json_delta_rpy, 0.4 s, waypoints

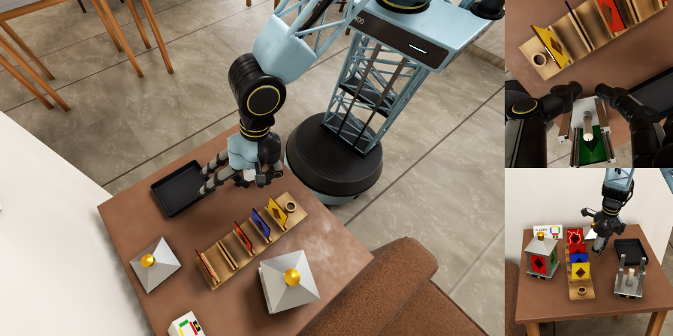R 774 112 166, 12 9 -99, 80 -60 4, 16, tips 0 -21 176, 30 124 157, 0 18 178, -30 123 158. Camera 949 326 718, -31 -39 -87, -76 65 -2

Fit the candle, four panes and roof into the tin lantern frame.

{"arm": {"position": {"x": 35.3, "y": 61.0, "z": -7.2}, "rotation": {"roll": 1.6, "pitch": -3.4, "yaw": 26.8}, "grip": 0.11, "thumb": {"thumb_x": 0.0, "thumb_y": 0.2, "thumb_z": 0.2}, "index": {"index_x": 0.0, "index_y": -0.3, "index_z": 0.2}, "middle": {"middle_x": 0.0, "middle_y": -0.1, "middle_z": 0.3}, "ring": {"ring_x": 0.0, "ring_y": 1.8, "ring_z": -1.8}}}
